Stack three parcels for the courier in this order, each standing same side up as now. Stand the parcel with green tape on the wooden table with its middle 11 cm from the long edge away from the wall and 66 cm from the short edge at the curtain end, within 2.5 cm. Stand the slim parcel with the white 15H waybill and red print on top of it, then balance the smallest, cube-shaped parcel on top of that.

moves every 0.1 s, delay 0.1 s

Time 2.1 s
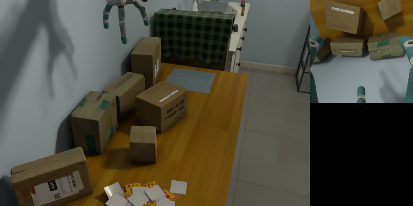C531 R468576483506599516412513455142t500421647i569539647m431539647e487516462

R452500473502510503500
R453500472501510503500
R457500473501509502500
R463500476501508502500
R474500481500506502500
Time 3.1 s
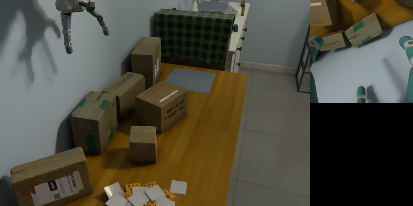C531 R442576467504598517404509472142t500421647i569539647m431539647e462516446

R501500500
R501501500
R500505500e500505500
R500510500e499510500
R500515500e499515500
R500520500e500519501
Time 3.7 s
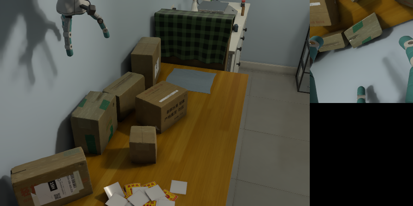C531 R443580467504598517404509472142t500421647i569539647m431539647e463519446

R500525500e500522501
R500529500e500524502
R500530500e500523502
R500530500e500523502
R500529500e500523501
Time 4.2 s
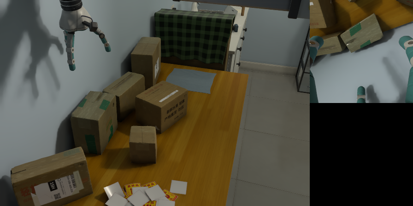C531 R443592467504599516404508472142t500421647i569539647m431539647e463532447

R500530500e500523501
R500529500e500523500
R500529500e500523500
R500529500e500523500
R500529500e500523500
